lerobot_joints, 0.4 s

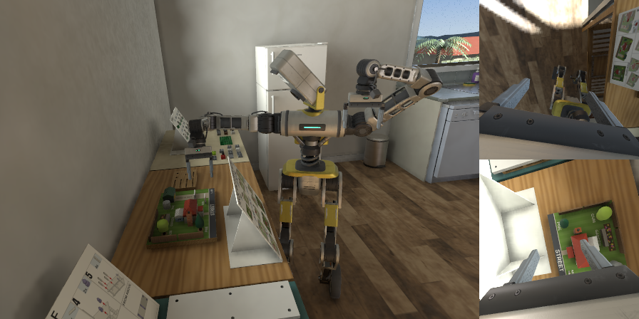R joints 96 93 -84 106 -84 78 -7, 411 -448 1013, 38 14 -91, 34 -94 0, 80. L joints 155 46 -110 111 141 -102 63, 289 181 1208, 0 0 -100, 0 -100 0, 110. Torso joints 389. Base. Camera 1429 -10 1540, -89 -23 -39, -23 97 -5
{"right_j1.pos": 96.3, "right_j2.pos": 93.3, "right_j3.pos": -84.3, "right_j4.pos": 106.0, "right_j5.pos": -84.2, "right_j6.pos": 78.0, "right_j7.pos": -6.8, "right_grip.pos": 73, "left_j1.pos": 154.9, "left_j2.pos": 45.7, "left_j3.pos": -109.9, "left_j4.pos": 110.6, "left_j5.pos": 140.7, "left_j6.pos": -102.3, "left_j7.pos": 62.6, "left_grip.pos": 100, "t1.pos": 389.1, "forward.pos": 0.0, "left.pos": 0.0, "turn_left.pos": 0.0}

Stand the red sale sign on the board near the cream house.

{"done": true}
